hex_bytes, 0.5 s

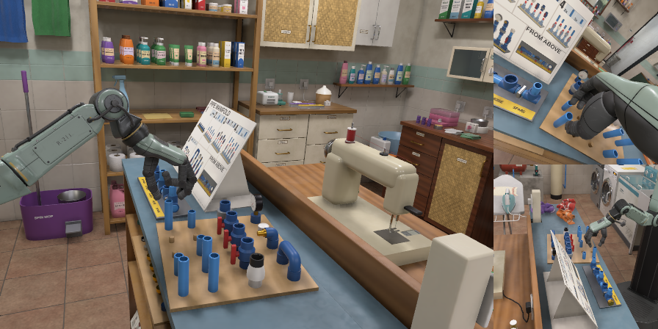R -174 387 893, 4 100 1, 95 -4 30, 39, tips 19 27 148, 31 85 150, 8 85 150, -13 49 80. Camera 500, 2 32 95, 100 -6 0

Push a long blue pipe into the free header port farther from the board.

8117E9931800800800CDE80085680080077C8017FF78A801800800800
